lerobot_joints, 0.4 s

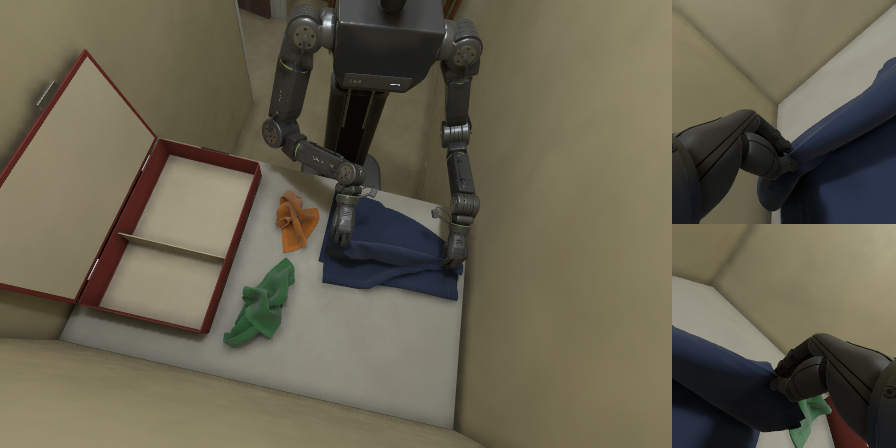R joints 20 17 -45 109 -24 -74 56, 537 -69 136, 42 -5 -91, 90 -10 42, 0, tips 15 33 104, 19 46 105, 7 43 106, -10 39 102, -23 40 92. L joints 10 19 -5 96 18 -49 3, 580 262 79, 31 -3 -95, -95 7 -31, 1, tips 12 -29 105, 18 -42 105, 2 -42 107, -10 -39 102, -23 -40 92. Torso joints 775. Base. Camera 845 -190 1097, -35 9 -93, -1 99 10
{"right_j1.pos": 19.9, "right_j2.pos": 16.9, "right_j3.pos": -45.5, "right_j4.pos": 109.3, "right_j5.pos": -23.7, "right_j6.pos": -73.8, "right_j7.pos": 56.2, "right_grip.pos": 0, "right_thumb_x.pos": 14.8, "right_thumb_y.pos": 32.7, "right_thumb_z.pos": 104.2, "right_index_x.pos": 18.9, "right_index_y.pos": 46.4, "right_index_z.pos": 105.3, "right_middle_x.pos": 6.7, "right_middle_y.pos": 43.2, "right_middle_z.pos": 105.7, "right_ring_x.pos": -10.5, "right_ring_y.pos": 38.7, "right_ring_z.pos": 101.7, "right_little_x.pos": -22.7, "right_little_y.pos": 40.2, "right_little_z.pos": 92.2, "left_j1.pos": 9.7, "left_j2.pos": 19.3, "left_j3.pos": -4.9, "left_j4.pos": 96.2, "left_j5.pos": 18.0, "left_j6.pos": -48.9, "left_j7.pos": 3.2, "left_grip.pos": 1, "left_thumb_x.pos": 11.8, "left_thumb_y.pos": -28.7, "left_thumb_z.pos": 105.0, "left_index_x.pos": 18.3, "left_index_y.pos": -41.7, "left_index_z.pos": 105.3, "left_middle_x.pos": 1.8, "left_middle_y.pos": -42.5, "left_middle_z.pos": 106.6, "left_ring_x.pos": -10.5, "left_ring_y.pos": -38.5, "left_ring_z.pos": 102.0, "left_little_x.pos": -23.5, "left_little_y.pos": -39.8, "left_little_z.pos": 91.9, "t1.pos": 774.6, "forward.pos": 0.0, "left.pos": 0.0, "turn_left.pos": 0.0}

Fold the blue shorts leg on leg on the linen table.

{"right_j1.pos": 19.8, "right_j2.pos": 16.9, "right_j3.pos": -45.5, "right_j4.pos": 109.5, "right_j5.pos": -23.8, "right_j6.pos": -73.9, "right_j7.pos": 56.2, "right_grip.pos": 0, "right_thumb_x.pos": 17.9, "right_thumb_y.pos": 67.0, "right_thumb_z.pos": 84.2, "right_index_x.pos": 16.0, "right_index_y.pos": 27.7, "right_index_z.pos": 96.0, "right_middle_x.pos": 4.1, "right_middle_y.pos": 32.0, "right_middle_z.pos": 99.6, "right_ring_x.pos": -10.4, "right_ring_y.pos": 38.9, "right_ring_z.pos": 102.1, "right_little_x.pos": -23.1, "right_little_y.pos": 40.2, "right_little_z.pos": 92.0, "left_j1.pos": 9.6, "left_j2.pos": 19.4, "left_j3.pos": -4.8, "left_j4.pos": 96.4, "left_j5.pos": 18.0, "left_j6.pos": -49.0, "left_j7.pos": 3.2, "left_grip.pos": 0, "left_thumb_x.pos": 18.0, "left_thumb_y.pos": -67.4, "left_thumb_z.pos": 83.1, "left_index_x.pos": 14.6, "left_index_y.pos": -20.3, "left_index_z.pos": 93.2, "left_middle_x.pos": 4.7, "left_middle_y.pos": -29.9, "left_middle_z.pos": 99.6, "left_ring_x.pos": -10.4, "left_ring_y.pos": -39.0, "left_ring_z.pos": 101.8, "left_little_x.pos": -23.4, "left_little_y.pos": -40.5, "left_little_z.pos": 91.8, "t1.pos": 774.6, "forward.pos": -12.7, "left.pos": 2.3, "turn_left.pos": 0.0}
